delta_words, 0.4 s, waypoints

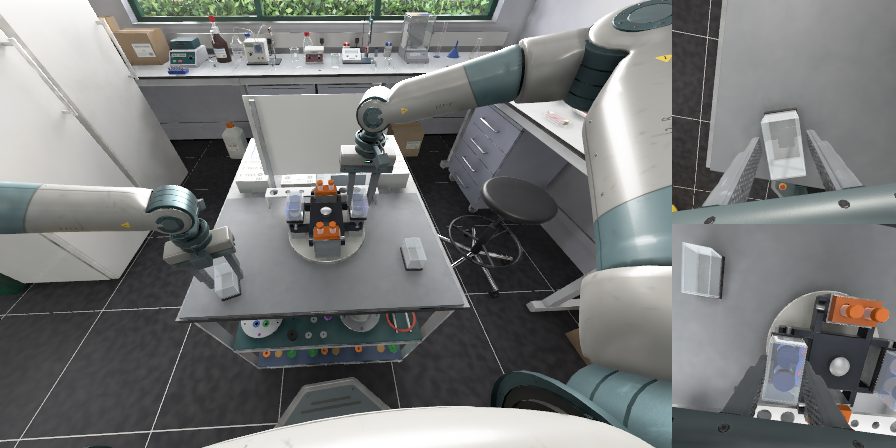R 67 444 486, -6 100 4, -100 -6 -4, 45. L -297 547 291, 0 100 0, 93 0 37, 64. Base. Camera 601, 0 75 66, 100 0 0

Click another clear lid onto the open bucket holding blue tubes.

R left 6 down 3 away 5 tipnear 1 tipright 1 close 10 L right 0 B500500500
